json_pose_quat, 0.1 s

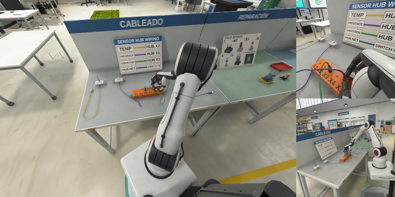R 485 -263 49, 1 59 -81, 100 0 1, 2, tips 24 50 155, 25 83 157, 9 64 89, -14 61 79, -31 60 72. Base. Camera 5 112 659, 53 -35 -77, -55 -84 0
{"arm": {"position": [0.485, -0.263, 0.049], "rotation": [0.215, -0.672, -0.674, -0.220], "gripper": 0.002, "thumb": [0.024, 0.050, 0.155], "index": [0.025, 0.083, 0.157], "middle": [0.009, 0.064, 0.089], "ring": [-0.014, 0.061, 0.079], "little": [-0.031, 0.060, 0.072]}, "base": [0.000, 0.000, 0.000]}

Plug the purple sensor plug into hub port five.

{"arm": {"gripper": 0.011, "thumb": [0.024, 0.042, 0.155], "index": [0.024, 0.091, 0.156], "middle": [0.009, 0.063, 0.096], "ring": [-0.014, 0.060, 0.081], "little": [-0.031, 0.060, 0.076]}}
